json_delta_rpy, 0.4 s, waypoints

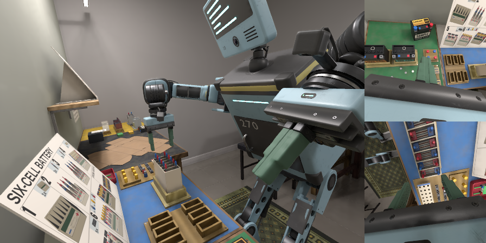R 472 -164 168, 0 1 -100, 100 1 0, 70. L 495 342 285, 69 -17 -70, -24 -97 0, 0. Base. Camera 674 485 408, -41 -88 -22, -89 44 -10

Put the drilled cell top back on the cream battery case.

{"right": {"position": {"x": -19.5, "y": -98.9, "z": -9.6}, "rotation": {"roll": 0.0, "pitch": 0.5, "yaw": -0.5}}, "left": {"position": {"x": 0.2, "y": 0.2, "z": -0.4}}, "base": {"forward": 0.1, "left": 0.1, "turn_left": 0.0}}
